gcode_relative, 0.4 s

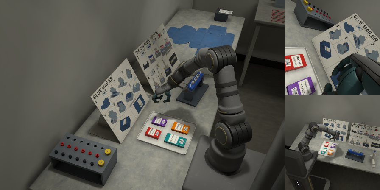R 410 -227 128, 1 4 -100, 88 47 3, 13, tips 14 22 90, 14 57 92, 6 37 62. Base. Camera 104 736 991, 30 -72 -63, -92 -40 2

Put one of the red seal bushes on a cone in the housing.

G91 G1 X31.8 Y87.8 Z-1.7 A-0.4 B0.0 C11.0 S12.5
